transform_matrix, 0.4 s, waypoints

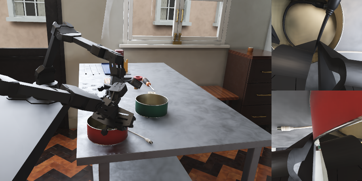R 487 19 51, 42 59 -69, -85 52 -8, 4. L 429 101 74, -10 -25 -96, -36 91 -20, 4. Camera 490 -732 447, 4 95 -32, 100 -3 4
right matrix: -0.310 -0.851 0.424 0.487 -0.620 0.520 0.588 0.019 -0.721 -0.080 -0.688 0.051; gripper: 0.004
left matrix: -0.927 -0.363 -0.098 0.429 -0.330 0.911 -0.248 0.101 0.179 -0.197 -0.964 0.074; gripper: 0.004

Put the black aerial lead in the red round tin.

right matrix: -0.311 -0.851 0.422 0.486 -0.617 0.519 0.591 0.019 -0.723 -0.077 -0.687 0.051; gripper: 0.000
left matrix: -0.667 -0.736 0.121 0.428 -0.745 0.651 -0.146 0.092 0.029 -0.187 -0.982 0.067; gripper: 0.000
